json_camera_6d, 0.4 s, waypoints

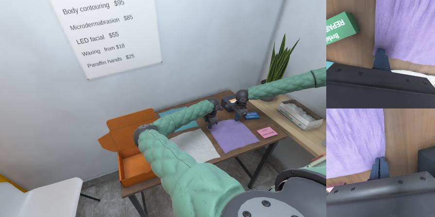R 539 79 1132, 11 76 63, -23 -60 76, 2. L 333 132 1105, 12 76 64, 23 60 -76, 0. Base. Camera 856, -12 -76 -64
{"right": {"position": [0.539, 0.079, 1.132], "rotation": [-0.966, 0.236, -0.109, -0.233, -0.601, 0.765], "gripper": 0.002}, "left": {"position": [0.333, 0.132, 1.105], "rotation": [0.965, -0.239, 0.105, 0.232, 0.602, -0.764], "gripper": 0.000}, "base": [0.000, 0.000, 0.000]}

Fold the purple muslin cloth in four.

{"right": {"position": [0.540, 0.081, 1.133], "rotation": [-0.965, 0.237, -0.108, -0.233, -0.599, 0.766], "gripper": 0.002}, "left": {"position": [0.333, 0.136, 1.107], "rotation": [0.965, -0.238, 0.107, 0.233, 0.600, -0.765], "gripper": 0.002}, "base": [0.000, 0.000, 0.000]}
